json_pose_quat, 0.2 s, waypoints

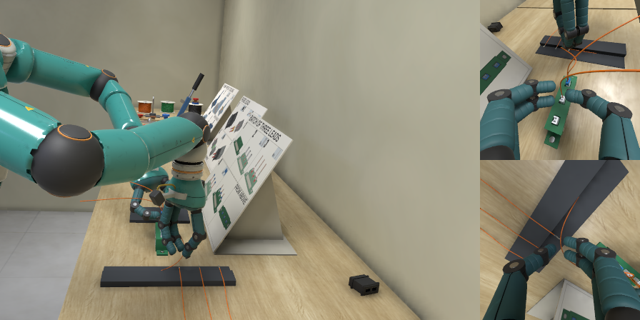R 509 -143 49, -1 0 -100, -65 76 1, 10, tips 0 -14 146, 12 13 147, -12 13 146. L 478 -5 61, 32 -75 -59, -95 -29 -14, 12, tips 0 15 129, 12 -14 131, -12 -14 130. Base. Camera 421 -1019 435, 21 95 -22, 98 -19 9
{"right": {"position": [0.509, -0.143, 0.049], "rotation": [0.002, 0.347, -0.938, -0.003], "gripper": 0.010, "thumb": [0.000, -0.014, 0.146], "index": [0.012, 0.013, 0.147], "middle": [-0.012, 0.013, 0.146]}, "left": {"position": [0.478, -0.005, 0.061], "rotation": [0.217, 0.696, -0.555, 0.400], "gripper": 0.012, "thumb": [0.000, 0.015, 0.129], "index": [0.012, -0.014, 0.131], "middle": [-0.012, -0.014, 0.130]}, "base": [0.000, 0.000, 0.000]}

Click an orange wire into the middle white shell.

{"right": {"position": [0.508, -0.143, 0.048], "index": [0.012, 0.014, 0.146]}, "left": {"position": [0.478, -0.004, 0.062], "rotation": [0.166, 0.713, -0.600, 0.324], "thumb": [0.000, 0.015, 0.130], "middle": [-0.012, -0.014, 0.131]}}
